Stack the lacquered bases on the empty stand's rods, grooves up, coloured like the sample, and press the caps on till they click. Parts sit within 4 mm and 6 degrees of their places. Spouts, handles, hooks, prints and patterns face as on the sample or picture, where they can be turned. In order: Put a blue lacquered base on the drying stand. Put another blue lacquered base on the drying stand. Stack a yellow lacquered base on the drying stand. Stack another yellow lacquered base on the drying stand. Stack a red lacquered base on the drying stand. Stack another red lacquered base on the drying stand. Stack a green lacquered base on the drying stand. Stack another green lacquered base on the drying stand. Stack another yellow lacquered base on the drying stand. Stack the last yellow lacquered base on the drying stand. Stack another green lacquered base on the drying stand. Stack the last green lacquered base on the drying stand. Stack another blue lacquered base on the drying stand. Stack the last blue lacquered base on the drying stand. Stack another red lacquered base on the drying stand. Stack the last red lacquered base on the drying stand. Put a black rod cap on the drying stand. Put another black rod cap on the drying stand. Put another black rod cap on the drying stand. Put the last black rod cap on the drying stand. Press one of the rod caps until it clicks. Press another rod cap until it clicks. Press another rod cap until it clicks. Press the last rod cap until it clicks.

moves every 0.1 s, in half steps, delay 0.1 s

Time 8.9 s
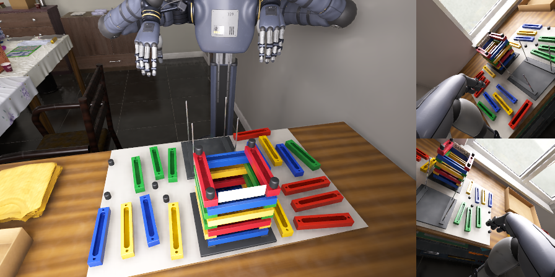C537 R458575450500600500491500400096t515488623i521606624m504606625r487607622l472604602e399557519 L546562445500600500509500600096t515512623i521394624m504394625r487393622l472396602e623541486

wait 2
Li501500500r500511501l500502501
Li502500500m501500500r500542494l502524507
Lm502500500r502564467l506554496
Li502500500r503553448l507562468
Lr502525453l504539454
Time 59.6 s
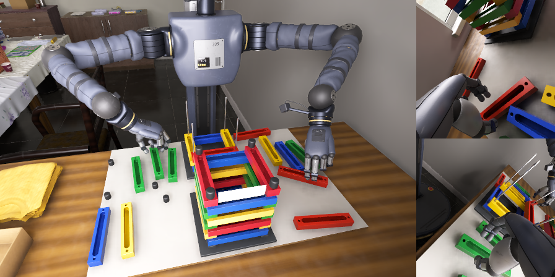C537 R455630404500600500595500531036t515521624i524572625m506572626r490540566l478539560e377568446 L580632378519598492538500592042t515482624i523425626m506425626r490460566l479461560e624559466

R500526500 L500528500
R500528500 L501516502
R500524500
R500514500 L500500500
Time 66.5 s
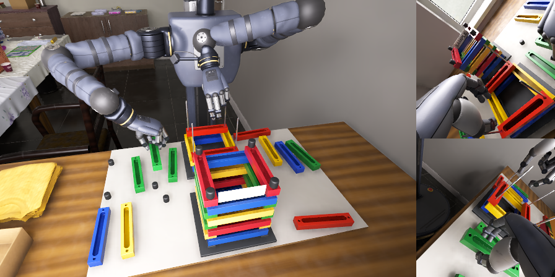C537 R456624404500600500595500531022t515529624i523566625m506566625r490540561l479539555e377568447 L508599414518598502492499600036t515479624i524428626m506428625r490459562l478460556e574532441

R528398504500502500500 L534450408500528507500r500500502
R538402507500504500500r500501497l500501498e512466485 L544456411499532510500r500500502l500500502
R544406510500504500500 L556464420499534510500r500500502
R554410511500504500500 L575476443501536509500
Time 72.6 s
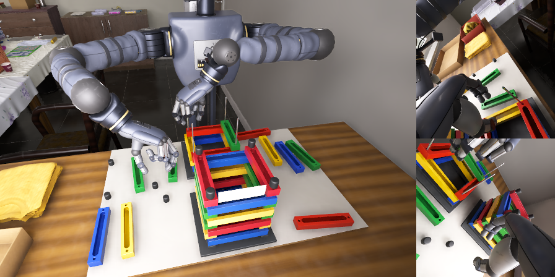C537 R467607355509595470597499526041t515518624i524574625m507575625r490540566l479539559e397564426 L486602405500600501596500528036t515479624i524428626m506428625r490460566l478461560e585556437

R444560433490498499500 L440574483498518501500
R445560435490498499500 L458580486500512500500e452546488
R450558439492498498500 L473582491500508500500
R465554458494500499500 L488570496
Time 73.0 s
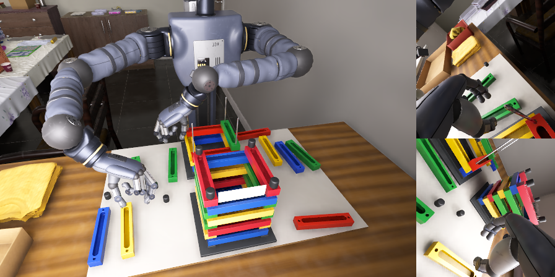C537 R455620341511593464596499527041t515518624i524574625m507575625r490540566l479539559e403572422 L473618402500600501599499514036t515479624i524428626m506428625r490460566l478461560e570567432

R483548480496500500500e519518493 L497554499
R494528494 L500528500
hold
hold
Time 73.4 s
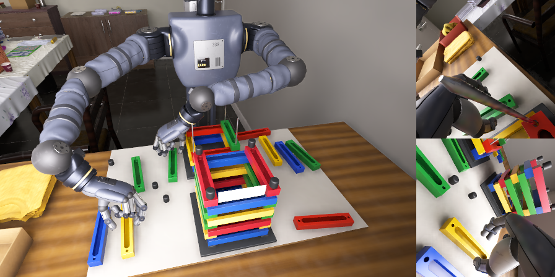C537 R450630335512591461596500528041t515518624i524574625m507575625r490540566l479539559e408576419 L471630401500600501599500513036t515479624i524428626m506428625r490460566l478461560e568574432

hold
R500500500
hold
L502498499
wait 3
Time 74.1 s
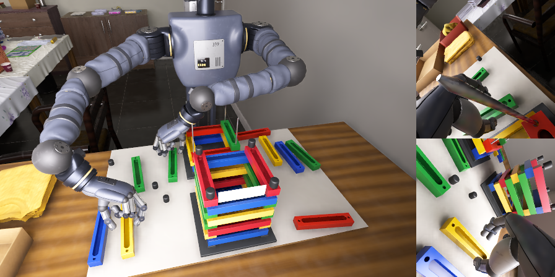C537 R450630335511591461596500528041t515518624i524574625m507575625r490540566l479539559e408576420 L471630401500600500599500513036t515479624i524428626m506428625r490460566l478461560e568574432

R500514500 L500502500500502500500
R499528498 L501508502500506500500
R499534498 L501518502
R502528499 L500528500
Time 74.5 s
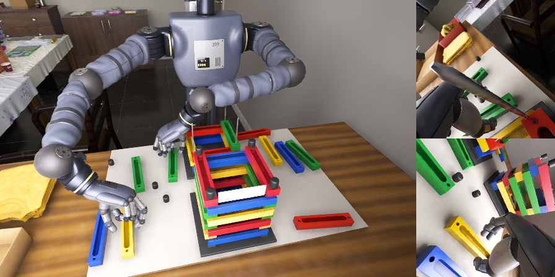C537 R450634335511591461596500528041t515518624i524574625m507575625r490540566l479539559e409577419 L471631401500600500599500510036t515479624i524428626m506428625r490460566l478461560e568574432

R501516502 L500530500
L501524502
L501514502
R500502500i500501500
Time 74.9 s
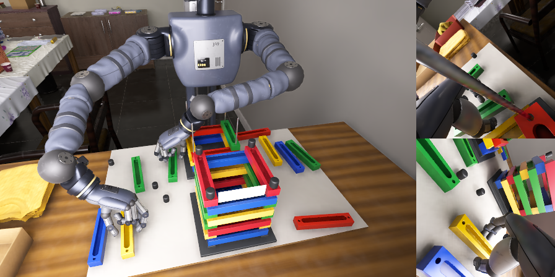C537 R450637335511591461596500528041t515518624i524574625m507575625r490540566l479539559e409580419 L471636401500600500599500510036t515479624i524428626m506428625r490460566l478461560e568578433

hold
hold
Lt500491500i500509500m500508500
L500498500497500499500t500487500i500512500m500511500
Lt500488500i500512500m500511500
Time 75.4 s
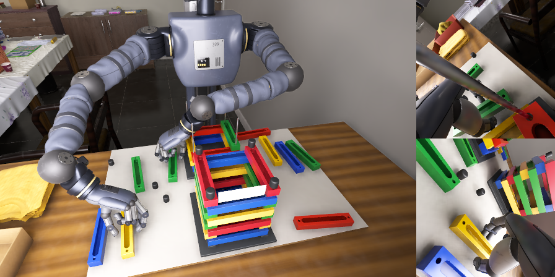C537 R450637335511591461596500528041t515518624i523575625m507575625r490540566l479539559e409580419 L471636401500600499599500510025t515474625i524434626m506433625r490460566l478461560e568578432

L500500500t501496498i500502499m500500499
Ri501501501 Lt502485495i499504497m500503497r500500497l501499498
L500498500t503476491i498508496m500507495
L500476500501500502500t503477492i498511496m500510496l501500497
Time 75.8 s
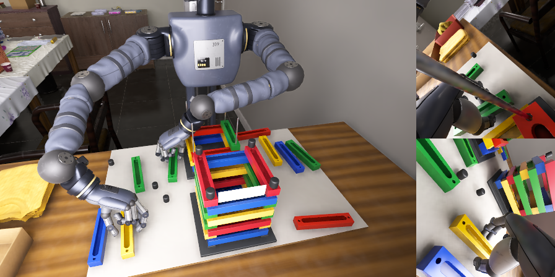C537 R450637335512591461596500528041t515518624i524574626m507575625r490540566l479539559e409580419 L471636401500600499599500510023t515472624i524434625m506433625r490459564l479461558e568578432

L500450500t502478493i498513496m500512496r500500497l501500497e502470496
L503424501502498499500e508452497
L506406501r500500497l500500498e508444497
Ri500502500 L507400503500496500500r500500497l500500498e513442501
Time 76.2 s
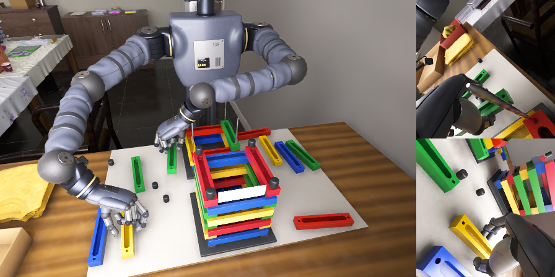C537 R450637335512591461596500528041t515518624i524574626m507575625r490540566l479539559e409580419 L472621401500600500599500511023t515471624i524434625m507434625r490460561l479461555e569569432

R500502500 L508398505e511446503
L509398504500496500500r500499497l500499498e510442505
L510400505502496499500e510442508
Ri501502500 L513402506502494499500
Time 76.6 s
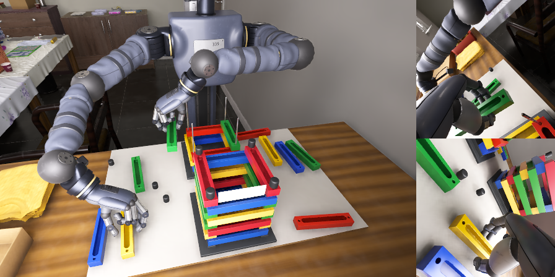C537 R450637335512591461596500528041t515518624i523574625m507575625r490540566l479539559e409580419 L474600402500600500599500514023t515471624i524434625m507434625r491459558l479460553e571557433

L520404509500494500500r499499498l500499498
L539426521500496500500
Ri501502500 L554452530500496500500
L552486526e554488518
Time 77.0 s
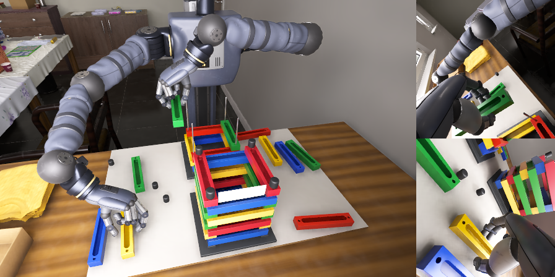C537 R450637335512591461596500528041t515518624i524575625m507575625r490540566l479539559e409580419 L480584405500600500598500518023t515471624i524434625m507434625r490458556l478459551e575550435

L537506517501498502500
Ri500502500 L517512508
L504506502502500499500
hold
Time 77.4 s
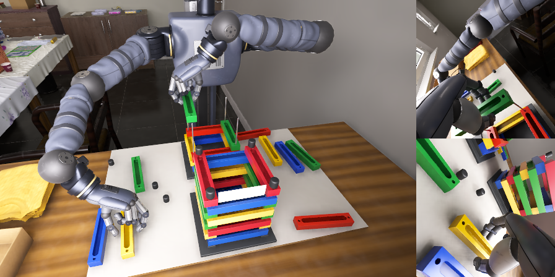C537 R450637335511591461596500528041t515518624i524575625m507575625r490540566l479539559e409580419 L486585409499600500598501519023t515471624i524434625m507434625r490458556l478459551e584549438

L500500500
hold
Ri500501501
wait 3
L501502502496498500500
